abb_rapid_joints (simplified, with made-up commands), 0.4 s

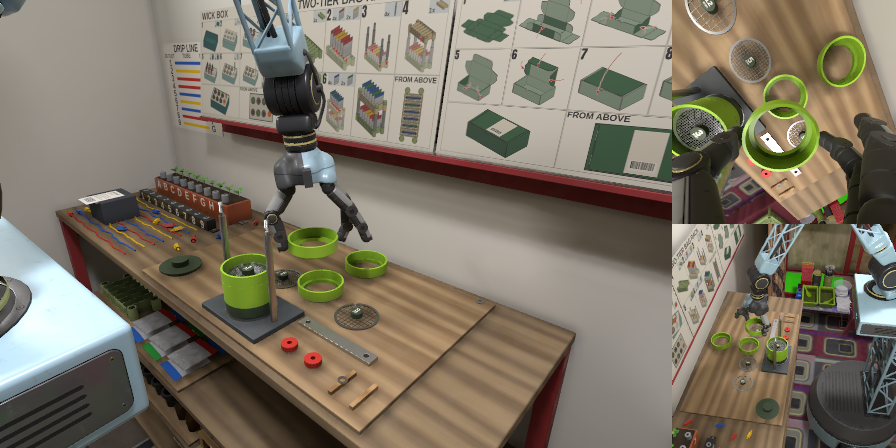R joints -14 33 3 119 -14 26 68, 624 143 938, 8 -6 -100, 77 -63 10, 94, tips 0 -63 176, 30 99 175, 0 54 178, -30 98 175. Torso joints 557. Base. Camera 81 -400 1275, 69 62 -38, 66 -75 -2
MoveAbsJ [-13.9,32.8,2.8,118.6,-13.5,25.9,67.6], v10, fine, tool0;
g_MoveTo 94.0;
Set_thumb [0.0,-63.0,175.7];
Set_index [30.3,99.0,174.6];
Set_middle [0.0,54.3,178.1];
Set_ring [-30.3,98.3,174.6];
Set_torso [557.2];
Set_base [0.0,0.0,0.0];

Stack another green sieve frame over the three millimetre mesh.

MoveAbsJ [-21.1,27.7,3.5,126.2,-14.2,24.0,70.8], v300, fine, tool0;
g_MoveTo 78.7;
Set_thumb [0.0,-49.9,175.7];
Set_index [30.3,95.0,176.0];
Set_middle [0.0,33.4,176.0];
Set_ring [-30.3,95.5,176.2];
